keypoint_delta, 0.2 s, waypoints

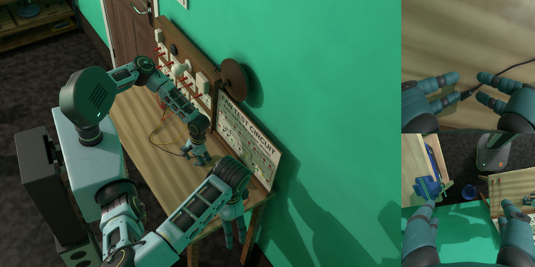R 82 946 479, 0 100 0, -39 0 92, 112, tips 19 -66 131, 19 66 131, -19 66 131, -19 -66 131. L 0 1363 967, -7 100 -7, -73 0 69, 24, tips 19 20 109, 19 -20 109, -19 -20 109, -19 20 109. Base. Camera 1382, 1 77 63, 100 -2 0

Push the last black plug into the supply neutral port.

R500500500 L500502501497501503504501497t500500500i500501500m500499500r500500500 B500500500
